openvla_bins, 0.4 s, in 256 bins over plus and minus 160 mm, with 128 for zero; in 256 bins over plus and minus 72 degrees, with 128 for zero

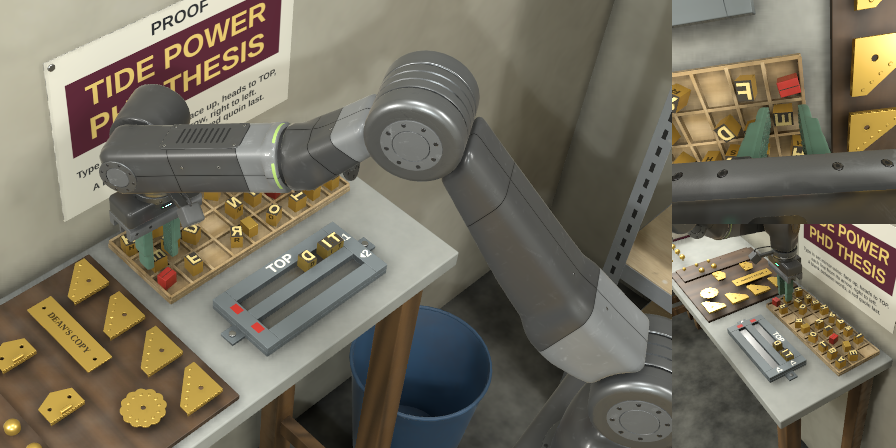R -235 37 1487, -8 70 71, -74 44 -51, 28. Camera 1149, 8 -70 -71

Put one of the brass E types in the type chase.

128 133 133 128 128 128 65
